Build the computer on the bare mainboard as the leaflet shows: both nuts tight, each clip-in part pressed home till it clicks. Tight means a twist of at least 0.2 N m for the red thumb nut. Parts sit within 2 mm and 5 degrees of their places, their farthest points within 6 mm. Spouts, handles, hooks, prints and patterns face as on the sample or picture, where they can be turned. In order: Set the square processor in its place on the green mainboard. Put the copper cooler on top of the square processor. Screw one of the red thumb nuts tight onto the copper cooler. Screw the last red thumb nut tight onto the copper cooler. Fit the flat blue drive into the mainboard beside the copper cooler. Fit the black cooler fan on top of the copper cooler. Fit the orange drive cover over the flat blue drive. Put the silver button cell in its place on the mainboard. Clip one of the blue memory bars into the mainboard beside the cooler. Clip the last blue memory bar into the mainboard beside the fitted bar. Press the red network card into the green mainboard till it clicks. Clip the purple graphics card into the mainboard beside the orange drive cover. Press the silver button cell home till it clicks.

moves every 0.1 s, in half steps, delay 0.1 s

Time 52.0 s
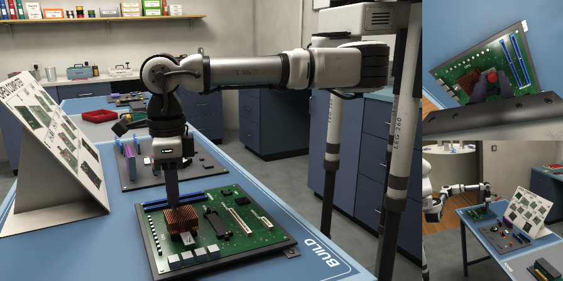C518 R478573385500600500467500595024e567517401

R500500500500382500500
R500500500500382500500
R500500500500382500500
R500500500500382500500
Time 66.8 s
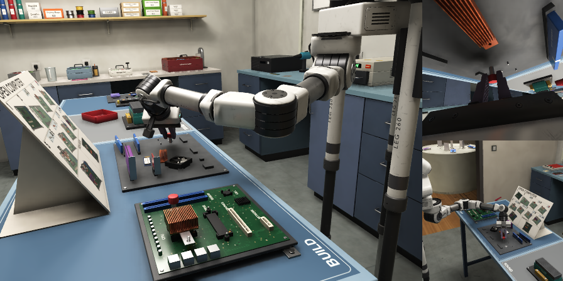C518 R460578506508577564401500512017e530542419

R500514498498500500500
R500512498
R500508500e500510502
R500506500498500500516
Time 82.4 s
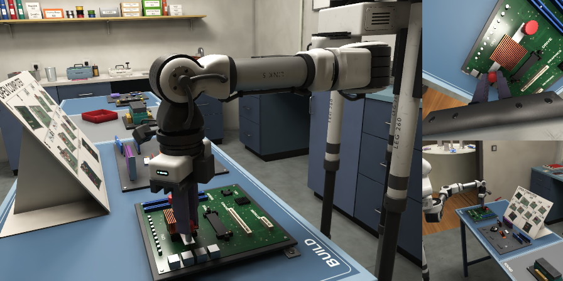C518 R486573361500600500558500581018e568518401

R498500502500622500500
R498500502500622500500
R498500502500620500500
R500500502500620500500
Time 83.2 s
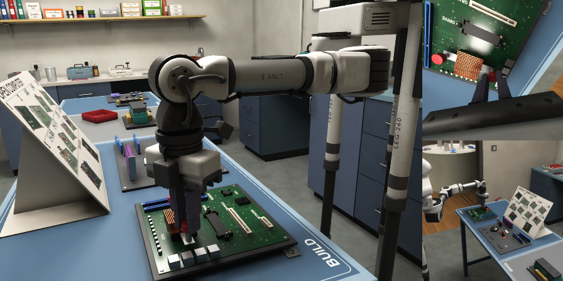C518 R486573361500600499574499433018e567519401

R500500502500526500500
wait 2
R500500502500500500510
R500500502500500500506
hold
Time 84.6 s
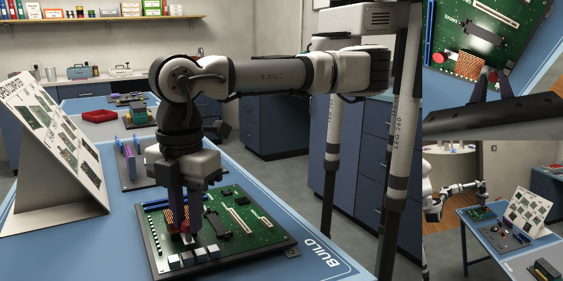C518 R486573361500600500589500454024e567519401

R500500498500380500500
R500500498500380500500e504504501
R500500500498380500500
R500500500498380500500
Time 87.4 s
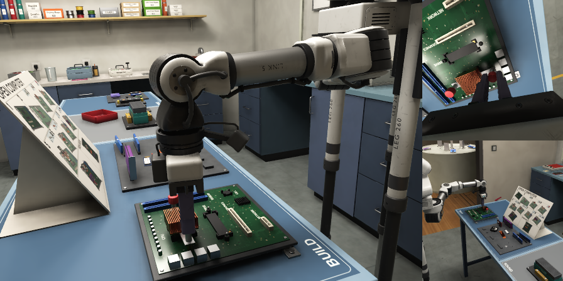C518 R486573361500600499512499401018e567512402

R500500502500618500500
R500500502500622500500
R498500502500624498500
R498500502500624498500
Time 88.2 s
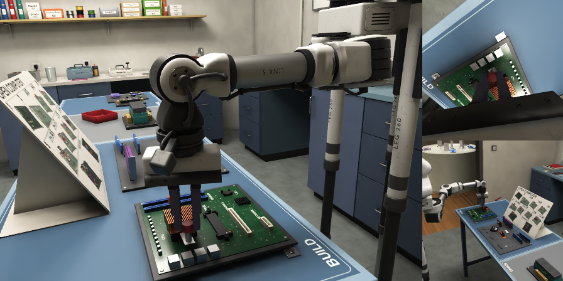C518 R486573361500600500400500505018e568515401

R500500502500624498500
R500500502500622498500
R500500502500622498500
R500500502500622500500
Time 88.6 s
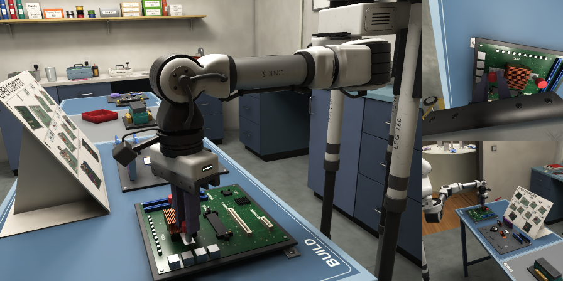C518 R486573361500600500442500581018e568517401

R500500502500622500500
R500500502500624500500
R500502502500624500500
R500502502500622500500
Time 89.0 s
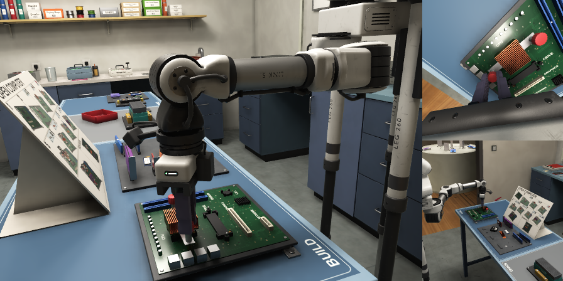C518 R486573361500600500528500596018e568518401

R500502502500622500500
R500502502500622500500
R500502502500624500500
R500502502500624500500
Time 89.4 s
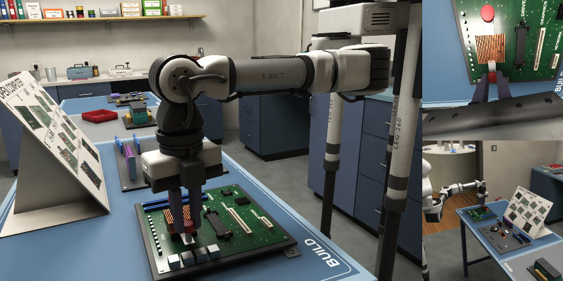C518 R486573361500600500592500538018e567519401

R500502502500622500500
R500502502500622500500
R500502502500622500500
R500502502500614500500
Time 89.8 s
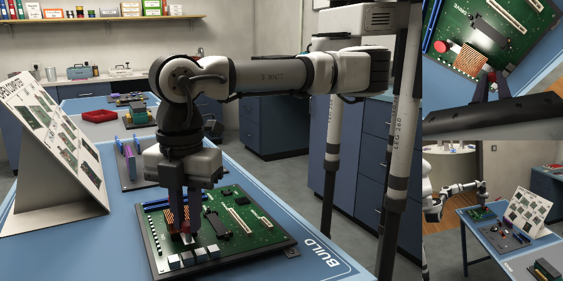C518 R486573361500600500588500452018e567519401

R500502502500574500500
hold
R500502502500506500500
hold
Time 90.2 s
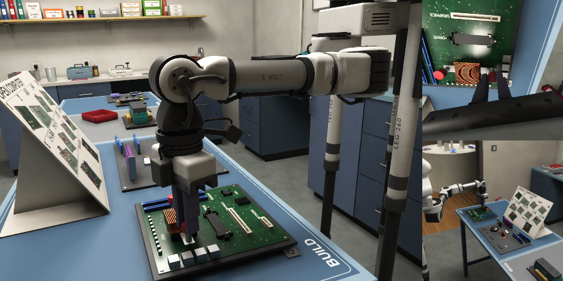C518 R486573361500600499559500420018e567520401

R500502502500502500510
R500502502500502500506
hold
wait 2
R500500500
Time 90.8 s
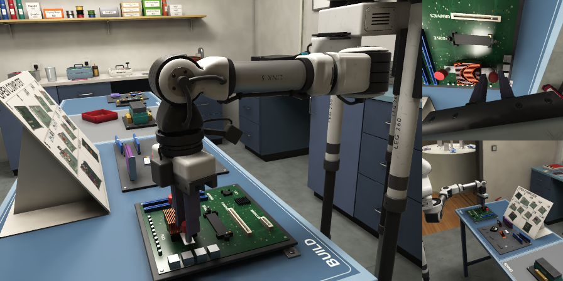C518 R486573361500600499559500419024e567520401

R500500500500492500500
R500500500500450500500
R500500500500406500500
R500498500500386500500
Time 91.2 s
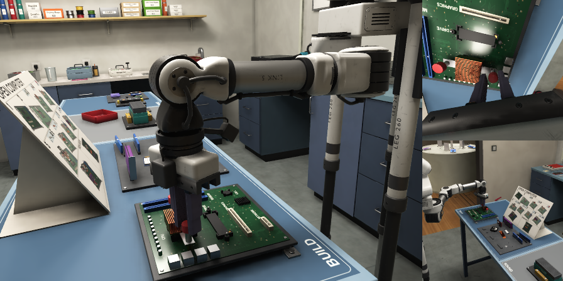C518 R486573361500600500583500445024e567520401

R500498500500380500500
R500500500500380500500
R500500500500380500500
R500500500500380500500e502504500
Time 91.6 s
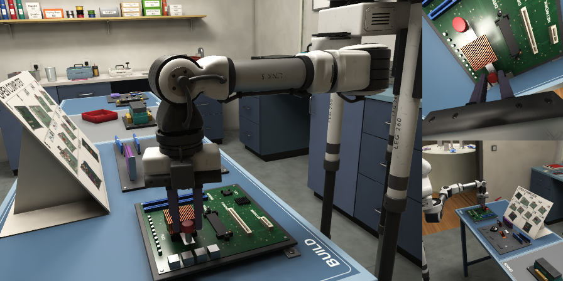C518 R486573361500600500598500520024e567519401

R500500500500380500500
R500502498500380500500
R500500498498380500500
R500500500498380500500
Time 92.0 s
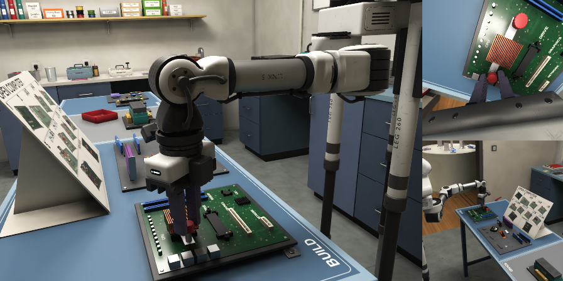C518 R486573361500600500546500589024e567519401

R500500500500380500500
R500500500500380500500
R500498500500380500500
R500500500500380500500
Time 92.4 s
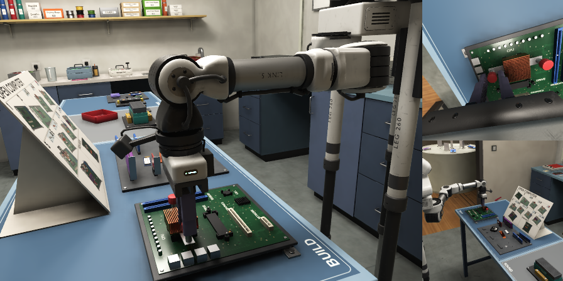C518 R486573361500600500459500591024e567518401

R500500500500380500500
R500500502500380500500
R500500500500380500500
R500500500498380500500
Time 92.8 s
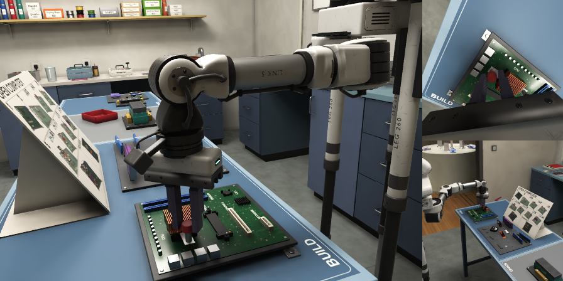C518 R486573361500600500403500525024e567516401

R500500500498380500500
R500500500500380500500
R500500500500380500500
R500500500500380500500
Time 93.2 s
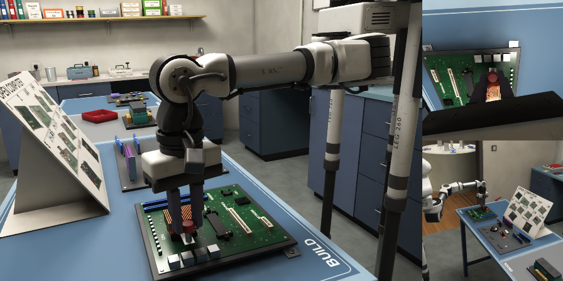C518 R486573361500600500420500440024e567515402

R500500500500380500500
R500498500500380500500
R500500500500388500477
R500500500500430500500
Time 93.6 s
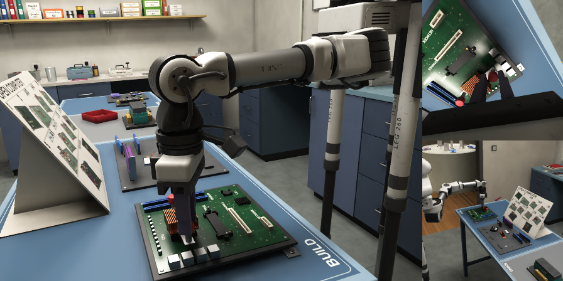C518 R486573361500600500496500400024e567513402

hold
R498500500500496500500
hold
hold
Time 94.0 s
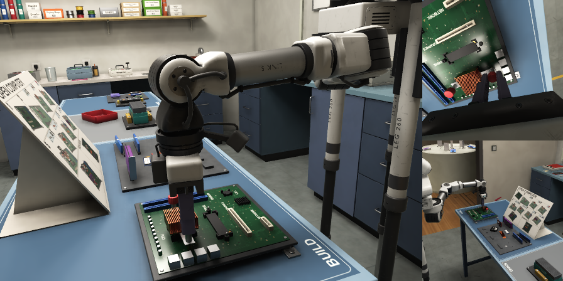C518 R486573361500600499518499402017e567512402

R498500502500510500500
R498500502500552500500
R498500502500596500500
R498500502500616500500
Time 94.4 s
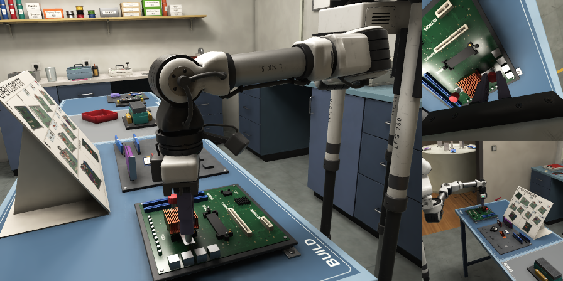C518 R486573361500600499492499400016e567512402

R498500502502622500500
R501500504502622500500
R501500504500622500500
R501500504502622500500
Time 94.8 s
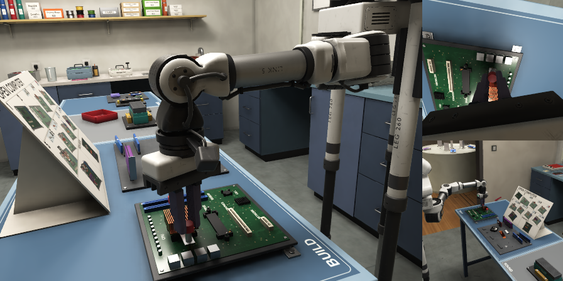C518 R486573361500600499412500452016e567514402

R500500502502622500500
R500500502500622500500
R500500502500622500500
R500500502500622498500
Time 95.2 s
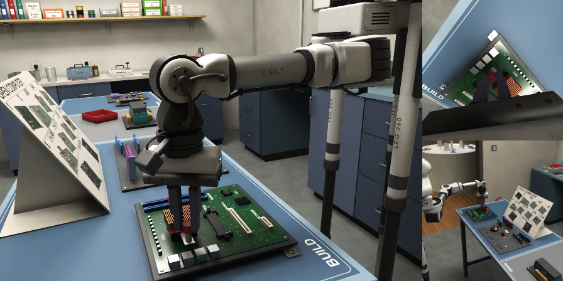C518 R486573361500600499404500528016e568516401

R500500502500622498500
R500500502500622500500
R500500502500620500500
R500500502500620498500
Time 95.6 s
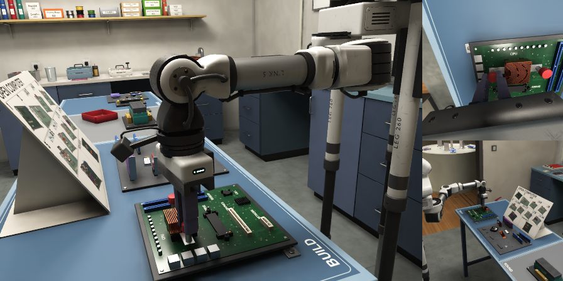C518 R486573361500600499463500593016e568517401

R500500502500622498500
R500500502500622498500
R500500502500620500500
R501500504500620500500
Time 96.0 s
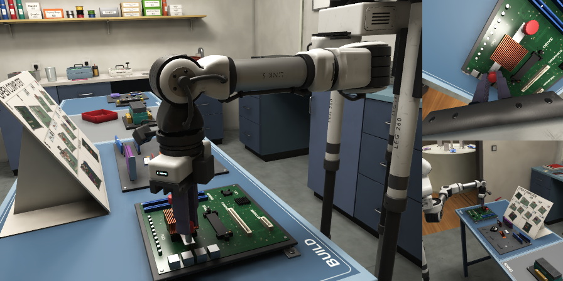C518 R486573361500600500549500587016e568518401

R501500504500622500500
R500500502500622500500
R500500502500622500500
R500500502500622500500
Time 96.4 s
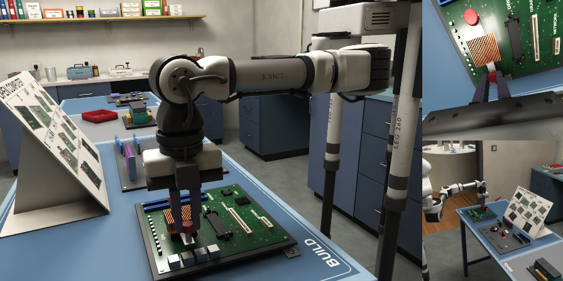C518 R486573361500600500600500505016e567519401

R500502502500620500500
R500502502500620500500
R500502502500614500500
R500500502500574500500
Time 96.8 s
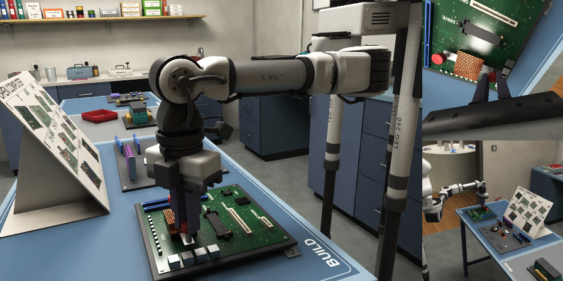C518 R486573361500600500575500434016e567520401

hold
hold
hold
R500500502500502500510
R500500502500502500508
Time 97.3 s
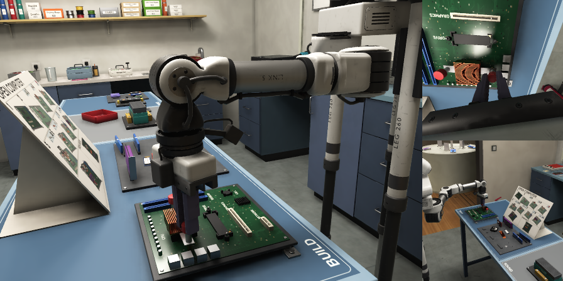C518 R486573361500600500559500419016e568520401

hold
R500500502500500500500
R500502500500474500500
R500502500500426500500
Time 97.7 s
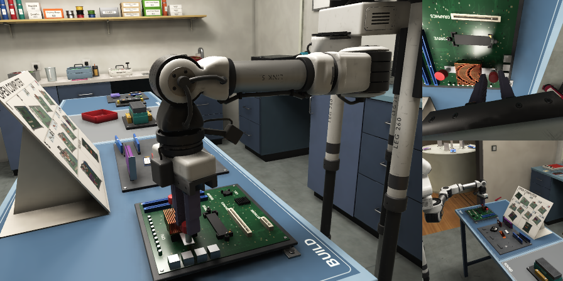C518 R486573361500600500560500420024e568520401

R500500500500394500500e496504499
R500498500500384500500
R500500500500384500500
R500500498500384500500
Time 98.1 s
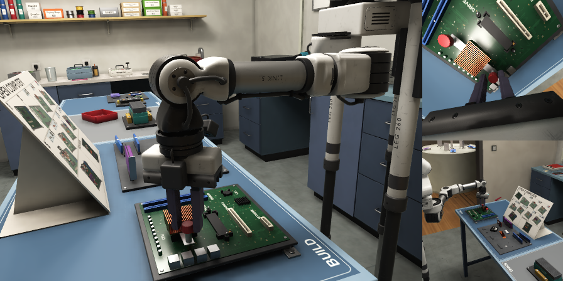C518 R486573361500600500599500484024e567520401

R500500500500382500500
R500500500500382500500
R500500500500384500500
R500500500500384500500
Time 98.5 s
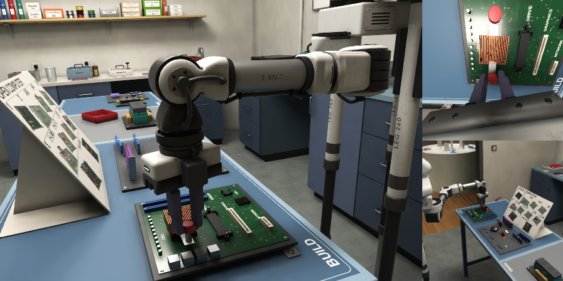C518 R486573361500600500575500566024e567519401

R500500500498382500500
R500500500498382500500
R500498500500384500500
R500500500500384500500
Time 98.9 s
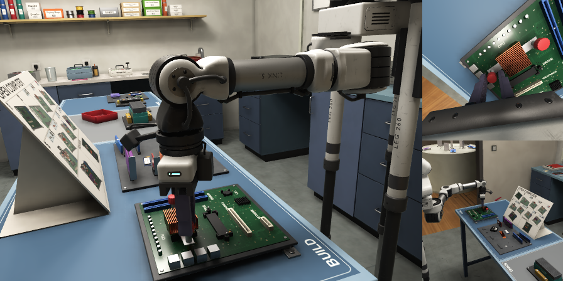C518 R486573361500600499498501600024e568518401

R500500500500382500500
R500500500500382500500
R500500500500384500500
R500500500500384500500
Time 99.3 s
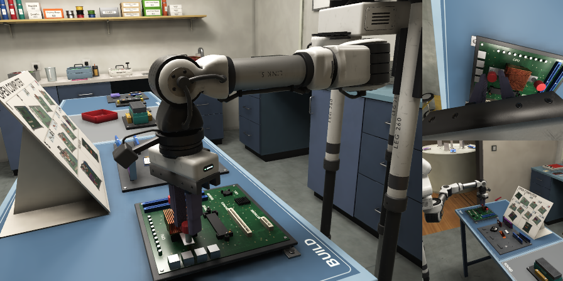C518 R486573361500600500422500562024e567517401

R500502500500384500500
R500508500498382500500
R500508500498408500476
R500504500500456500500
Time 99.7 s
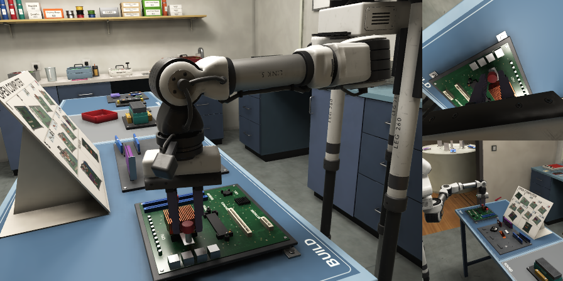C518 R486574361500600499402500482024e567516401

hold
hold
R500500500500500500500
hold
hold
